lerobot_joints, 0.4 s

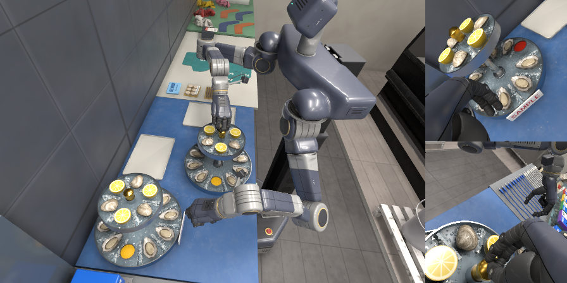R joints 29 86 -78 120 93 -64 -2, 286 39 266, 1 2 -100, -5 100 2, 0, tips 16 45 122, 24 57 125, 6 53 123, -10 40 66, -21 39 59. L joints 94 46 -63 109 66 -89 -24, 392 388 187, 0 0 -100, -94 34 0, 43, tips 14 -18 124, 24 -76 125, 6 -76 126, -10 -40 66, -21 -39 59. Torso joints 615. Base. Camera 442 713 910, -12 -67 -73, -99 10 6
{"right_j1.pos": 28.7, "right_j2.pos": 85.6, "right_j3.pos": -78.4, "right_j4.pos": 120.0, "right_j5.pos": 93.0, "right_j6.pos": -64.0, "right_j7.pos": -2.1, "right_grip.pos": 0, "right_thumb_x.pos": 16.3, "right_thumb_y.pos": 45.3, "right_thumb_z.pos": 121.5, "right_index_x.pos": 23.9, "right_index_y.pos": 57.1, "right_index_z.pos": 125.5, "right_middle_x.pos": 6.1, "right_middle_y.pos": 52.9, "right_middle_z.pos": 123.1, "right_ring_x.pos": -10.0, "right_ring_y.pos": 40.3, "right_ring_z.pos": 65.7, "right_little_x.pos": -21.3, "right_little_y.pos": 39.0, "right_little_z.pos": 59.5, "left_j1.pos": 94.5, "left_j2.pos": 46.2, "left_j3.pos": -62.6, "left_j4.pos": 109.1, "left_j5.pos": 66.4, "left_j6.pos": -89.2, "left_j7.pos": -24.0, "left_grip.pos": 45, "left_thumb_x.pos": 14.5, "left_thumb_y.pos": -17.9, "left_thumb_z.pos": 124.3, "left_index_x.pos": 23.5, "left_index_y.pos": -76.2, "left_index_z.pos": 125.4, "left_middle_x.pos": 6.2, "left_middle_y.pos": -76.2, "left_middle_z.pos": 125.7, "left_ring_x.pos": -10.0, "left_ring_y.pos": -40.4, "left_ring_z.pos": 66.1, "left_little_x.pos": -21.1, "left_little_y.pos": -39.0, "left_little_z.pos": 59.3, "t1.pos": 614.6, "forward.pos": 0.0, "left.pos": 0.0, "turn_left.pos": 0.0}

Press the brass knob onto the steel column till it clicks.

{"right_j1.pos": 28.2, "right_j2.pos": 85.8, "right_j3.pos": -78.1, "right_j4.pos": 119.6, "right_j5.pos": 93.5, "right_j6.pos": -65.3, "right_j7.pos": -2.2, "right_grip.pos": 36, "right_thumb_x.pos": 12.6, "right_thumb_y.pos": 12.4, "right_thumb_z.pos": 127.5, "right_index_x.pos": 24.0, "right_index_y.pos": 57.2, "right_index_z.pos": 125.3, "right_middle_x.pos": 7.1, "right_middle_y.pos": 68.1, "right_middle_z.pos": 130.2, "right_ring_x.pos": -9.6, "right_ring_y.pos": 40.3, "right_ring_z.pos": 65.9, "right_little_x.pos": -20.7, "right_little_y.pos": 39.0, "right_little_z.pos": 59.6, "left_j1.pos": 94.1, "left_j2.pos": 46.6, "left_j3.pos": -62.4, "left_j4.pos": 109.2, "left_j5.pos": 66.5, "left_j6.pos": -89.3, "left_j7.pos": -23.5, "left_grip.pos": 45, "left_thumb_x.pos": 14.6, "left_thumb_y.pos": -18.6, "left_thumb_z.pos": 124.3, "left_index_x.pos": 23.5, "left_index_y.pos": -76.2, "left_index_z.pos": 125.5, "left_middle_x.pos": 6.2, "left_middle_y.pos": -75.9, "left_middle_z.pos": 125.6, "left_ring_x.pos": -10.0, "left_ring_y.pos": -40.5, "left_ring_z.pos": 66.1, "left_little_x.pos": -21.2, "left_little_y.pos": -39.1, "left_little_z.pos": 59.4, "t1.pos": 613.2, "forward.pos": 0.0, "left.pos": 0.1, "turn_left.pos": 0.0}
